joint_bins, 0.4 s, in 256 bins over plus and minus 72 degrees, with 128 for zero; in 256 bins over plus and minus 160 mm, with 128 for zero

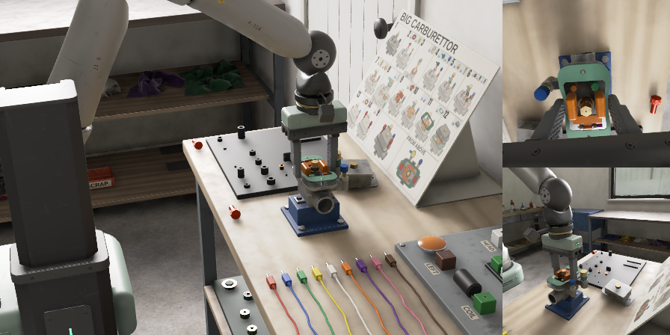R joints 90 19 -1 106 0 55 89, 38 -476 960, 0 0 -100, 0 100 0, 56. Torso joints 462. Camera -1285 -23 1649, 87 -22 -44, -26 -96 -3

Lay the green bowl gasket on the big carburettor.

128 128 128 128 128 128 128 161 128
